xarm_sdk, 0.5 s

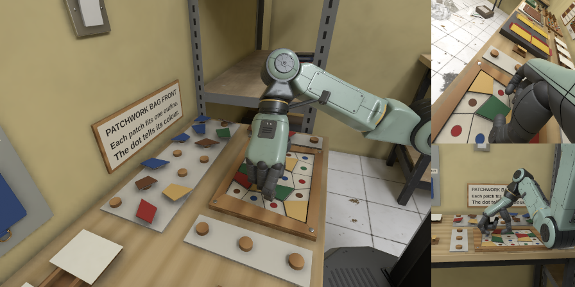R 483 9 18, -11 -1 -99, 45 89 -6, 28, tips 21 23 129, 22 89 131, 8 53 89, -13 48 80. Base. Camera 606 403 384, 2 -85 -53, -100 1 -4
arm.set_servo_cartesian([483.0, 8.8, 17.9, -176.3, -5.5, 152.6])
arm.set_gripper_position(210)
arm.move_thumb(21.4, 23.4, 129.3)
arm.move_index(21.8, 89.1, 130.8)
arm.move_middle(8.0, 52.9, 89.4)
arm.move_ring(-13.3, 48.4, 79.7)
base.move(0.0, 0.0, 0.0)

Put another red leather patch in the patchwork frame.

arm.set_servo_cartesian([585.7, 27.7, 30.9, -178.3, -5.0, 130.4])
arm.set_gripper_position(184)
arm.move_thumb(21.6, 25.9, 129.2)
arm.move_index(22.0, 86.6, 130.8)
arm.move_middle(8.0, 51.9, 89.4)
arm.move_ring(-13.3, 48.4, 79.8)
